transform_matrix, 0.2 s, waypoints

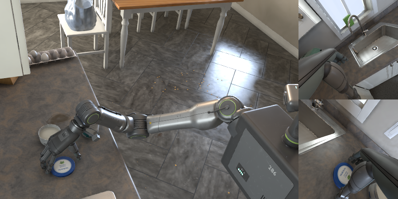R 755 -378 28, 1 1 -100, 99 17 1, 114, tips 18 -10 148, 25 122 149, 5 121 149, -15 122 145, -33 120 124. L 442 406 328, 0 0 -100, -100 0 0, 114, tips 18 13 147, 25 -124 148, 5 -124 149, -15 -125 145, -33 -123 122. Camera 869 430 1073, -37 -66 -65, -91 39 12
right matrix: -0.169 0.986 0.012 0.755 0.986 0.169 0.005 -0.378 0.003 0.013 -1.000 0.028; gripper: 0.114; thumb: 0.018 -0.010 0.148; index: 0.025 0.122 0.149; middle: 0.005 0.121 0.149; ring: -0.015 0.122 0.145; little: -0.033 0.120 0.124
left matrix: 0.000 -1.000 -0.002 0.442 -1.000 0.000 0.001 0.406 -0.001 0.002 -1.000 0.328; gripper: 0.114; thumb: 0.018 0.013 0.147; index: 0.025 -0.124 0.148; middle: 0.005 -0.124 0.149; ring: -0.015 -0.125 0.145; little: -0.033 -0.123 0.122

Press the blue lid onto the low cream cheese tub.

right matrix: -0.169 0.986 0.013 0.755 0.986 0.169 0.005 -0.378 0.003 0.014 -1.000 0.015; middle: 0.005 0.122 0.149; little: -0.033 0.121 0.123
left matrix: 0.000 -1.000 -0.001 0.442 -1.000 0.000 0.001 0.406 -0.001 0.001 -1.000 0.328
